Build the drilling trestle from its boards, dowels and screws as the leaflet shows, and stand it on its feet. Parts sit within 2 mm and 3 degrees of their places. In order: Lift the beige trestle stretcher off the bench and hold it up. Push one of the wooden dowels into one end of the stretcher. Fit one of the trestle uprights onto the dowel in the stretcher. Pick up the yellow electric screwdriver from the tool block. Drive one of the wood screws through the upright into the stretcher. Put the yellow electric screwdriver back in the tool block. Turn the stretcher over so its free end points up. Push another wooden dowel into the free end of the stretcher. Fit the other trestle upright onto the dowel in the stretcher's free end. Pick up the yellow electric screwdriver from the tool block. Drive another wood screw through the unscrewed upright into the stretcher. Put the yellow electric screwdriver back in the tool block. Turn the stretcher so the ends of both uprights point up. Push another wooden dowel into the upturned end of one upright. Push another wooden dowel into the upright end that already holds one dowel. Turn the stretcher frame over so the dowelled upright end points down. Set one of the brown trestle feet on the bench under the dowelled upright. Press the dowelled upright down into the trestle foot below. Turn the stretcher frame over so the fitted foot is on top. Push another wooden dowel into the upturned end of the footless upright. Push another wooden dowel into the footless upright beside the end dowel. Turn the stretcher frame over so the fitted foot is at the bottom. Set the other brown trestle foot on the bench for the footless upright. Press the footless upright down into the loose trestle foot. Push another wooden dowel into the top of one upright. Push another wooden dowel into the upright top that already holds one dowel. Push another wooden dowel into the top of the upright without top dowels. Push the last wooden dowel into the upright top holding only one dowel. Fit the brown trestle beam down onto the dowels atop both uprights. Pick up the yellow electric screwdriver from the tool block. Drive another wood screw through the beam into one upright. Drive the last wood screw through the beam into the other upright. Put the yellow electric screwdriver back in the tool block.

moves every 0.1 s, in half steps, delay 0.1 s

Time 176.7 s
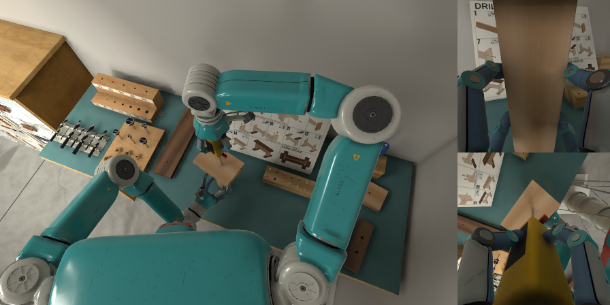C564 R480653329500600500432500427034t500476621i523500621m500523621r476500621e551601312 L478727332559500581557429458079t500547623i545500622m500455623r452500623e408673317

Li441492461m508560461r553493474
R503522500 Li441492461m508560461r553493474
Li441492461m508560461r553493474
Li441492461m508560461r553493474
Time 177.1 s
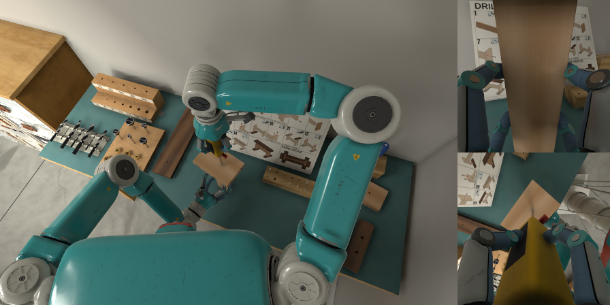C564 R480653329500600500432500427034t500476621i523500621m500523621r476500621e551601312 L478727332559500581557429458079t500547623i545500622m500455623r452500623e408673317

Li441492461m508560461r553493474
Li441492461m508560461r553493474
Li441492461m508560461r553493474
Li441492461m508560461r553493474
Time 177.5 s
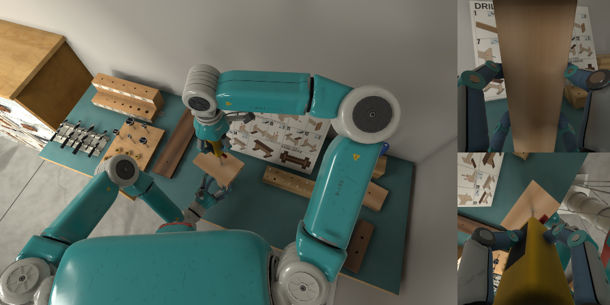C564 R480653329500600500432500427034t500475621i523500621m500523621r476500621e551601312 L478727332559500581557429458079t500547623i545500622m500455623r452500623e408673317

R503520500 Li441492461m508560461r553493474
Li441492461m508560461r553493474
Li441492461m508560461r553493474
Li441492461m508560461r553493474
